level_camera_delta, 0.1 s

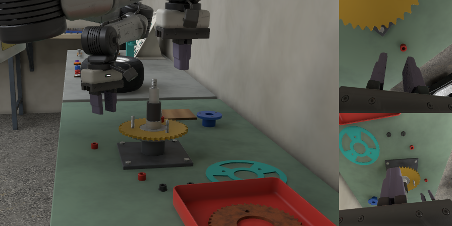R 27 146 907, 0 100 0, -95 0 -30, 0. L -162 309 1150, 5 100 -5, -74 1 -67, 30. Base. Camera 418, 1 27 96, 100 -3 0

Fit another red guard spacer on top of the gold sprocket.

R500500500 L474530499500478501500 B500500500
